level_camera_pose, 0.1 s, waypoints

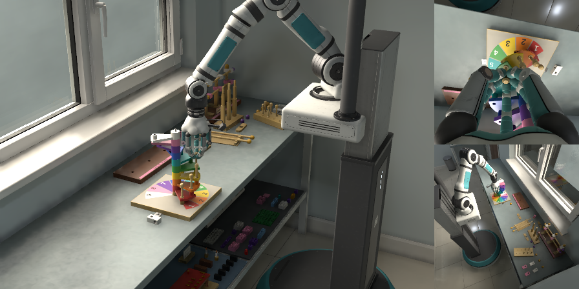R -74 962 2048, -1 100 -1, -95 -2 -31, 12, tips 0 -15 147, 12 -4 148, 7 11 148, -8 12 147, -15 -5 148. Base. Camera 1865, 0 41 91, 100 0 0
R481741762499600499405498469012t500500500i500500500m500500500r500500500l500500500 B500500500

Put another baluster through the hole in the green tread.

R482737762499600499405498469021t500494499i507497499m504505499r497504499l494498499
